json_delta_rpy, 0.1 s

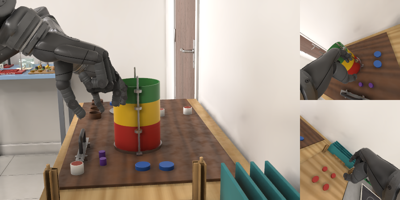R 523 -304 299, 25 4 -97, 95 17 26, 28, tips 15 17 124, 15 77 126, 7 44 74, -10 40 66, -22 39 59. L 536 145 187, 17 7 -98, -87 -46 -19, 50, tips 15 -14 124, 23 -79 126, 7 -79 126, -10 -40 66, -21 -39 60. Base. Camera 561 -924 456, 8 97 -24, 100 -8 -2

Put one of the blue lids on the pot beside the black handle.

{"right": {"grip": 0.30}, "left": {"position": {"x": 12.8, "y": -8.6, "z": -18.2}, "rotation": {"roll": -0.8, "pitch": 1.7, "yaw": 0.7}}}
